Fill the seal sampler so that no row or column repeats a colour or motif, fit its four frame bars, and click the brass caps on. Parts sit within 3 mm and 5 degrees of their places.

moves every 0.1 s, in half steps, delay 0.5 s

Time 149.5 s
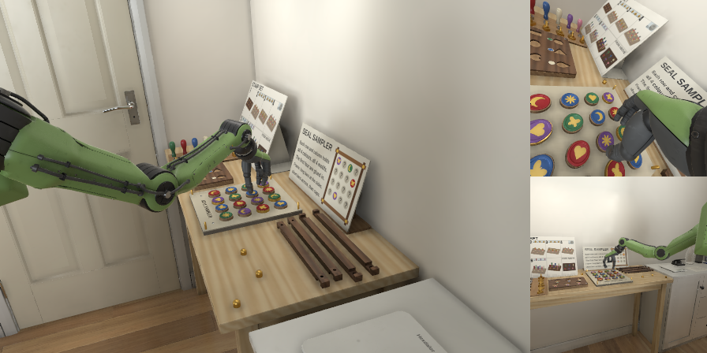C523 R489623528500600500548500588046t515516625i524577626m507577625r490540566e438585446

Rt500487497i496511497m501491473
Rm501499488
Rm500499494
Rt500499500m500500496
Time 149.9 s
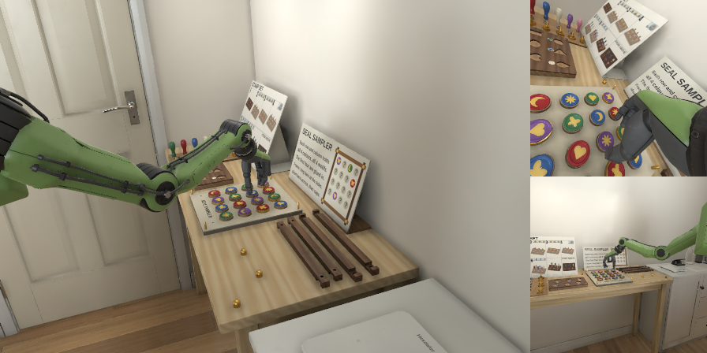C523 R489623528500600500548500588055t515505626i521591627m505559613r490540566e438585446

hold
Rt500513502i499493501
Rt500517502i499488501
Rt500513501
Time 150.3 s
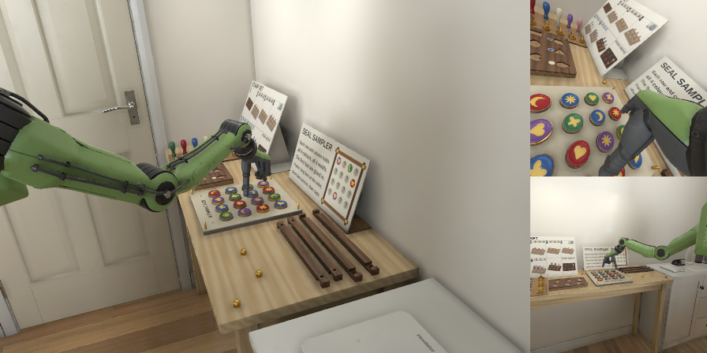C523 R489623528500600500548500588070t515488623i516603625m506544577r490540566e438585446

Rt500510500
Rt500510500i500494499
Rt500511499i500491499
Rt500510500i500491500
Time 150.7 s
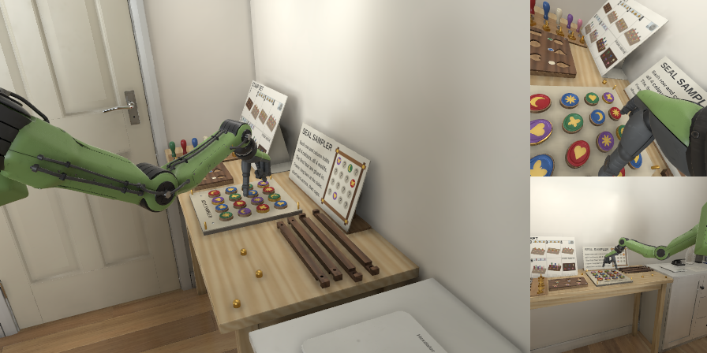C523 R489623528500600500548500588061t515494625i515597626m506544574r490540566e438585446

Rt500509500i500489500
Rt500509500i500488500
Rt500508500i500488500
Rt500501499i500496499
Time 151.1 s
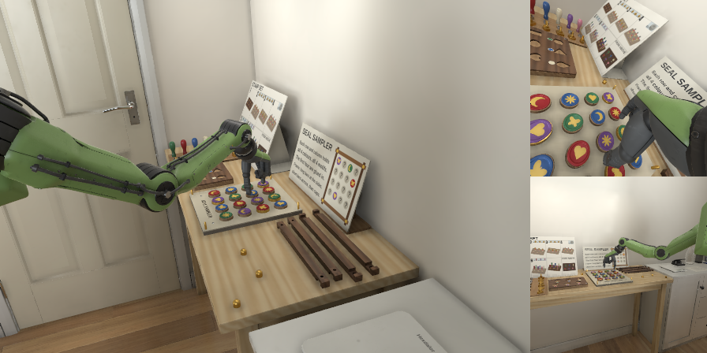C523 R489623528500600500548500588041t515509625i515587626m506544574r490540566e438585446

Rt500499500i500498500
Rt500500499i500497500
Rt501507499i501492499m500500499r500500499
Rt500504500i500498500m500500501r500500501
